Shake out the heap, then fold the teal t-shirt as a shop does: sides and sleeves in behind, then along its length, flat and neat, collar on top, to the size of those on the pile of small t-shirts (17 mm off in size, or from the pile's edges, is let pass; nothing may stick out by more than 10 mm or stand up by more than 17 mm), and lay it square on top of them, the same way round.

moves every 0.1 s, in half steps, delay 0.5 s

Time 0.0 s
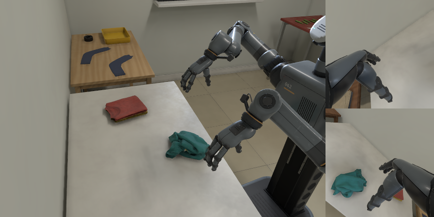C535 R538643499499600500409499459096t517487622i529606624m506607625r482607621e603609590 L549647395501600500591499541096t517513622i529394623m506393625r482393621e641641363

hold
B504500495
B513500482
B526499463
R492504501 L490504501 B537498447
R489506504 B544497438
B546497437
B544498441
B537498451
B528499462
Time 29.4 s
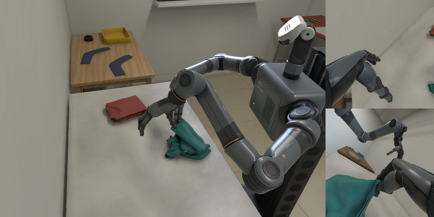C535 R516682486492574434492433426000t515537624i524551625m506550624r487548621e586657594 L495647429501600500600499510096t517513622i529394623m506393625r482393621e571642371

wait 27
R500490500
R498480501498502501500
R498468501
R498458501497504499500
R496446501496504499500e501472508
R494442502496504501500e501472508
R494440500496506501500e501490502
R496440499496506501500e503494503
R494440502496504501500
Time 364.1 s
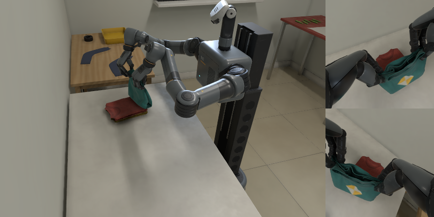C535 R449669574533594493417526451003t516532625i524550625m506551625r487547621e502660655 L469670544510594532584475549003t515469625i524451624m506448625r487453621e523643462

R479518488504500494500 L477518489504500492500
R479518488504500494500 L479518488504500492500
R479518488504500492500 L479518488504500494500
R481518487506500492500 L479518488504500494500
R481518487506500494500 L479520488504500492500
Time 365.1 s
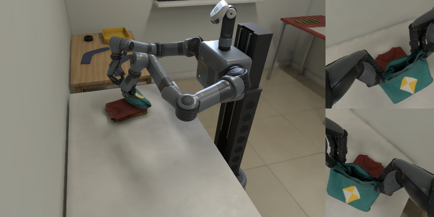C535 R438679567546589501421541454003t516532625i524550625m506551625r487547621e491660642 L457679538523589540579459546002t515469625i524451624m506449625r487453621e524647462

R482522491504500492500 L482524489504500492500
R482522491504500492500 L482524489504500492500
R484522491504500494500 L482524491504500494500
R484522491504500494500 L484522491503500495500e496518514
R486522490504500494500 L486522490503498495500e494516515
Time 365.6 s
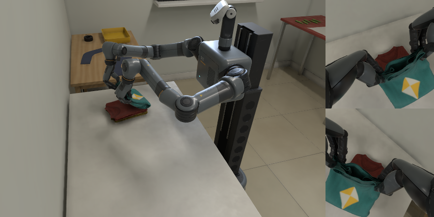C535 R433685564552585505425549456003t516532625i524550625m506551625r487547621e487660634 L451685534530585544576451544002t515469625i524451624m506449625r487453621e523650463

R487520492503500497500 L486522490503500495500e497506509
R489518493503500497500 L487520492503500495500
R492514494503500497500 L492514496
R494510496501500497500 L495510497501500497500
R497504499
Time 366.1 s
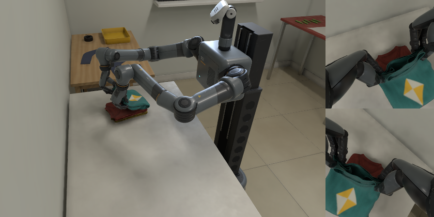C535 R428691562558581508428555458003t516532625i524550625m506551625r487547621e484660627 L447692532535581546572445542002t515469625i524451624m506449625r487453621e522653466

hold
hold
hold
hold
hold
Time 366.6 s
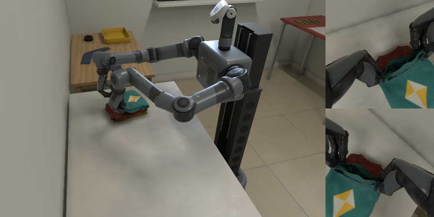C535 R426695560561579509430559459003t516532625i524550625m506551625r487547621e483660621 L444696530538579548570441541002t515469625i524451624m506449625r487453621e521654469

hold
L500500500
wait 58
R499502498501500497500 L499502498
R497504499 L497504499502500499500
R495508497501500497500 L495508497503500497500
R494510496501500497500 L494510496
R494512494503500497500 L492512496501500496500
R492514494503500497500 L492514494503500495500
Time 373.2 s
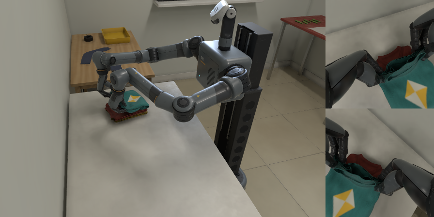C535 R426695560560579509430558459003t516532625i524550625m506551625r487547621e483660621 L444696530538579548570441541002t515469625i524451624m506449625r487453621e521654469

R490514495503500497500 L491514492503500497500
R492512494503500495500 L492516494503500497500
R492514494503500495500 L492516494503500495500
R492514494503500497500 L490514495
R492514494503500497500 L490514495501500496500
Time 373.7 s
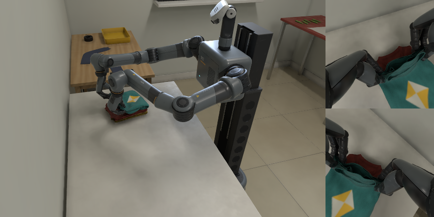C535 R424697559563577510432561460003t516532625i524550625m506551625r487547621e482659618 L443698529540577549568439540002t515469625i524451624m506449625r487453621e520654470

R494514494503500495500 L492514494503500495500
R492510496 L492512494
R494510496501500497500 L494510494501500497500
R495508497 L495510497501500497500
R495508497502500499500 L495510497
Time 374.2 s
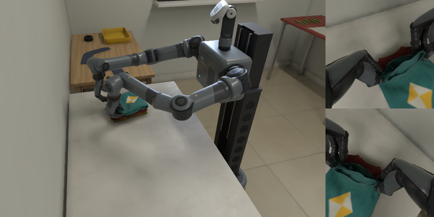C535 R422701558566574512434565462003t516532625i524550625m506551625r487547621e481658611 L440703528543574551566435538002t515469625i524451624m506449625r487453621e519655473

Rt503522493
hold
hold
hold
hold
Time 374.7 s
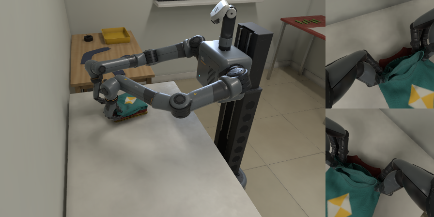C535 R420704557568572513436567463003t516531625i524550625m506550625r487547621e480657605 L438705527546572553564432537002t515469625i524451624m506449625r487453621e518655477

R500500500
R500498500t502516495i500495498m500500499r500505500 L499500498t503483495i500504499m500500499r500495500
R497498499t501503498i501510502m500509500r499511500 Lt502496498i501490502m500491500r499489500
R497496499t501493499i502518500m500521502r498521501 L499498498t501506498i501485500m500486500r498481500
R499496498t501490499i502518499m500517500r499516500 L499498498t501509499i502479500m500482501r499485500
Rt501489500i501514498m500517500 L497500499t501510499i502481497m500482500
R498500501t500495500i501506499m500515500r499506499 L497500499t500505500i501490499m500483501r499493500
R497500499498500501500t500499500i500501500m500514501r500504500 L497502499500500500500t500501500i500498500m500484501
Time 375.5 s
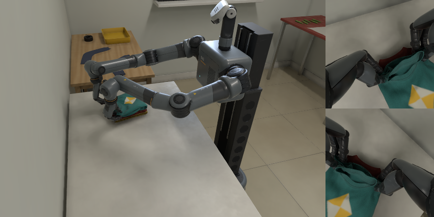C535 R420704557568572514436568463003t516531625i524551625m506551625r487548621e480657605 L438705527546572553564432537003t515469625i524451624m506449625r487452621e518655477

R497500499m500513502 L497502497m500486502
R497502499 L497502497m500488502
R497502499 L497502497500500500500m500489502
R497502499m500507502 L497502497m500491502
R495502497m500505502 L494504496500500500500m500493502
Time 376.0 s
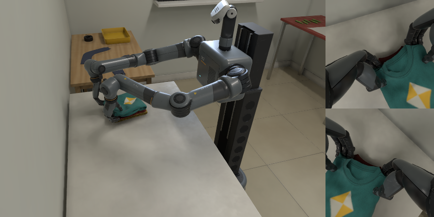C535 R420703557568572514436567463029t517523623i526571625m506565623r486568621e480656605 L438704527546572553564433537028t517477623i526429624m506436622r486434621e518654477

R492502494498500501500 L492504496498500501500m500497502
R487502492497500503500m500503501 L487502494499500503500m500498502
R482502491m500502501 L484502489499500504500m500498502
R482500489499500504500m500500501 L481500487497500505500m500499502
R481498487497498505500m500500501 L481500487497500505500
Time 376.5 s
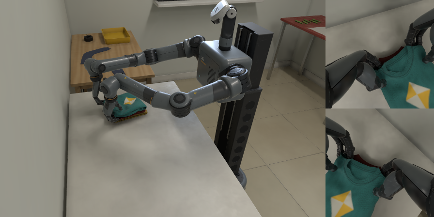C535 R420701556567573513435567463034t517523623i526571625m506575624r485571621e480656605 L438703526545573552565433537035t517477623i526429625m506424624r485429621e518654477

R482496489496498506500m500499501 L482498491497500505500m500500501
R487496492496500506500m500497499 L485496492496500506500m500502499
R491494492496500508500m500496499 L490494495496500508500m500504498
R494494496496500508500 L495492497496498508500m500504498
R497492497496500508500 L497490497494498508500
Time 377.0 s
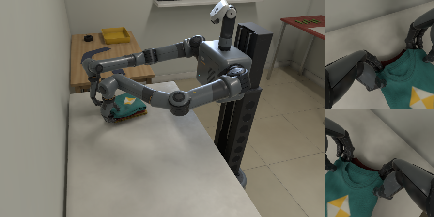C535 R416702554565575512434564462034t517523623i526571625m506574625r485571621e479654601 L434703524543575551567436538034t517477623i526429625m506425626r485429621e517653478

R497488497494500508500 L497488499494500508500
R496486499494502508500 L497486499495500510500
R498482501495502510500 L497482499495500510500
R500478500495500510500 L499478498496500508500
R500478500494500508500 L499476498496500508500
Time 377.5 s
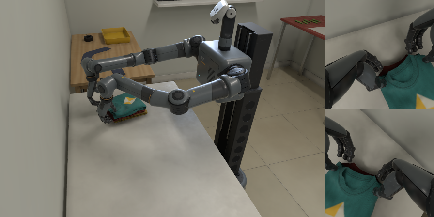C535 R412701552561579510430559459032t517523623i526571625m506571625r485571621e479653600 L430702522538579548570441541032t517477623i526429625m506428625r485429621e516652479

R499474498494500508500 L500474500495500510500e503486482
R499474498494500508500 L500472500495500510500
R500474500494500508500e499494523 L500474500496500508500
R503476501496500506500 L501476502496500506500
R501482502497500505500 L500482500496500506500
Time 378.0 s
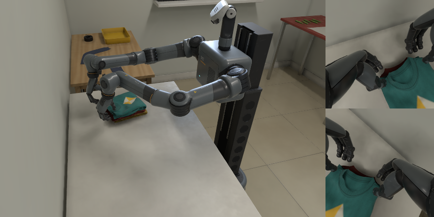C535 R411696552554584506425550457032t517523623i526571625m506571625r485571621e479655607 L429698521531584544575449543032t517477623i526429625m506429624r485429621e518651475

R500488500 L500488500
R499492498499500503500
L500498500
hold
hold
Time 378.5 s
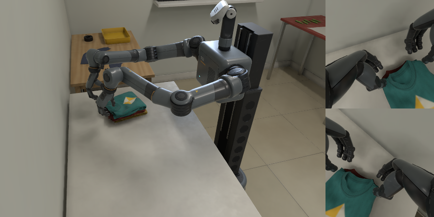C535 R411689551547588501422542455032t517523623i526571625m506571625r485571621e480654613 L429691521524588540578458546032t517477623i526429625m506429624r485429621e518648472

R504500499502498499500t500494500i501506500m500506500r499506500 L506498498499502503500t500506500i501494500m500494500r499494500
R507498496t500489500i501511500m500511500r499511500 L511496494497506503500t500512500i501489500m500489500r499488500
R512494492504498501500t500484500i501516500m500516500r499514500 L515494489495508504500t500516500i501484500m500484500r499486500
R514494491508498499500t500482500i502517500m500517500r499516500 L521494487494510506500t500518500i502483500m500483500r499484500
R517494488508496499500t500482500i502517500m500518500r498517500 L525494485494512506500t500518500i502483500m500482500r498483500
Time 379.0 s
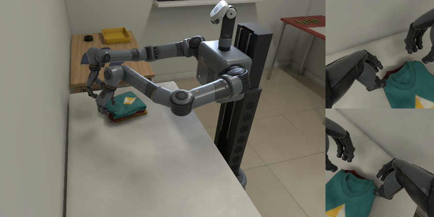C535 R411688551545589500421540454032t517523623i526571625m506571625r485571621e480654614 L429689521523589540579459546032t517477623i526429625m506429624r485429621e519648471

R518494485509496501500t500482499i501513500m500518499r498518500 L528492482492514507500t500518499i501486500m500482500r498482500
R519496487511496501500t500486498i501513498m500514499r499515500 L528492482492514507500t500514498i501490499m500486500r499485499
R517498488511496501500 L527494485492514507500i501492498
R516498486511496501500 L527492485490514508500
R515498487511496501500 L527492487490514508500r500499500
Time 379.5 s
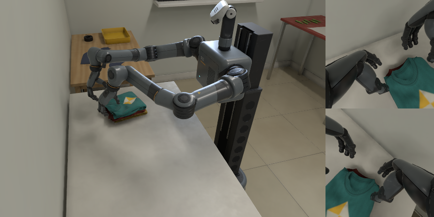C535 R413687550545589505422543455069t517504624i528590625m506590625r484589621e480654613 L433688519522592534584465542070t517496624i528410625m506410625r484411622e521648467

R513496487509496501500i500501500 L525494487492514507500i500499500
R513498487508496499500 L523496488492514507500
R510500486510496499500 L524496490492514507500
R506500487508496499500 L524496490492514509500
R504500488506498500500 L524498490494514508500
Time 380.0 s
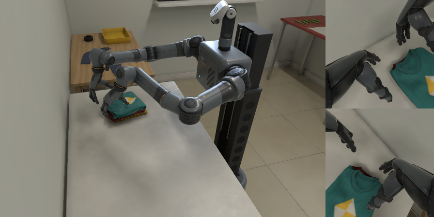C535 R418686547544588515423546456096t517488622i529605623m506606624r482607621e479653611 L439686514519595524590474534096t517512622i529395623m506393625r482393621e527648458

R506502487504500499500 L522498491495514510500
R504504488501500497500 L520496491495514510500
R505506490501500496500 L520496491495514510500
R505506490 L523498492495514510500
R505508490501500497500 L523498492495514510500
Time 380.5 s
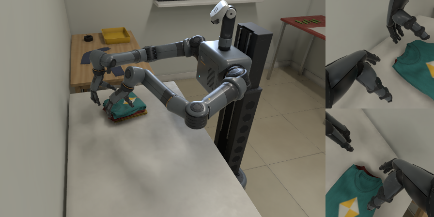C535 R421686543544586525425550457096t517487622i529606623m506607624r482607621e478651606 L447685510513598513596484522096t517513622i529394623m506393625r482393621e532648451

R503508491503500497500 L521498493495514510500
R503510491 L519498494495514510500e525494481
R503512491501500497500 L519498494495514510500
R504512492501500497500 L519498494495514510500
R504510494501500497500 L517500494496514508500
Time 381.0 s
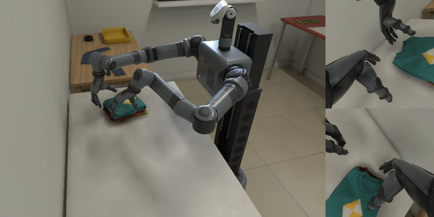C535 R422687540546585526426553458096t517487622i529606623m506607624r482607621e478651602 L452685508505600508599494510096t517513622i529394623m506393625r482393621e540649444

R503510495501500497500 L514500497496512508500
R501508496 L510500499497508505500
R501506497 L508500497499504503500
R502504499 L504500499499502503500
R500506500
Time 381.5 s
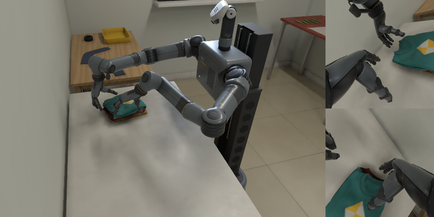C535 R423690538549583528428556459096t517487622i529606623m506607624r482607621e479651599 L457684506495600502600505495096t517513622i529394623m506393625r482393621e547649439

R500510500
R500514500
R500516500
R501518502
R503516501
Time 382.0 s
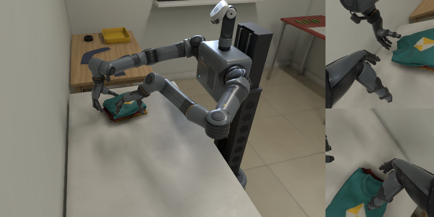C535 R424692537549582528428557459096t517487622i529606623m506607624r482607621e479652597 L459684505491600501599509489096t517513622i529394623m506393625r482393621e551649437

R502514499
R502514499
R503514501
R503514501
R503512503
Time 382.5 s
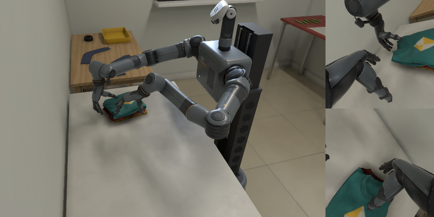C535 R423696537549582528428557459096t517487622i529606623m506607624r482607621e479654597 L459684505491600501599509489096t517513622i529394623m506393625r482393621e551649437

R508510504
R511506507
R511502509
R511500507
R509500503
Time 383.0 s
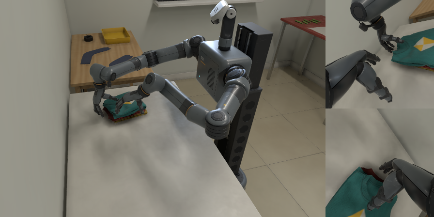C535 R424700537549582528428557459096t517487622i529606623m506607624r482607621e480656598 L459684505491600501599509489096t517513622i529394623m506393625r482393621e551649437

R507500502
R503500503
hold
Rm500500501
hold
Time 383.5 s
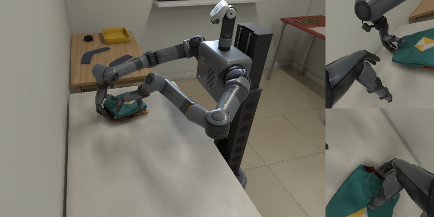C535 R427701538549582528428557459096t517487622i529606623m506607624r482607621e480658602 L459684505491600501599509489096t517513622i529394623m506393625r482393621e551649437

hold
hold
R502500499
hold
R502500499m500499500
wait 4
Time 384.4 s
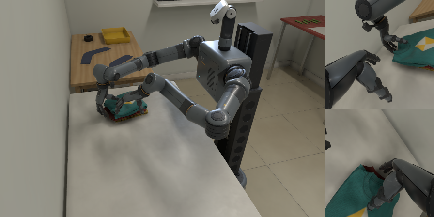C535 R427701539549582528428557459096t517487622i529606623m506608625r482607621e480659603 L459684505491600501599509489096t517513622i529394623m506393625r482393621e551649437

hold
Rm500499499
hold
hold
hold
hold
Rm500500501
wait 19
Rm500499500
hold
hold
hold
hold
hold
hold
hold
hold
hold
hold
hold
hold
hold
Rm500500499
hold
Rm500501500
Rm500500501
hold
hold
hold
hold
hold
hold
hold
hold
hold
hold
hold
hold
hold
hold
hold
Lt501500500
Lt517491503i501494497m500497499r500499500
Lt548462498i502482491m500488497r499492498
Lt559432480i503470480m500468489r498485494
Lt539412460i503472478m500466486r497472484
Lt498418454i502482483m500471482r497474482
Lt479447469i501491491m500486489r498481484
Lt478476487i501495495m500491491r499490490
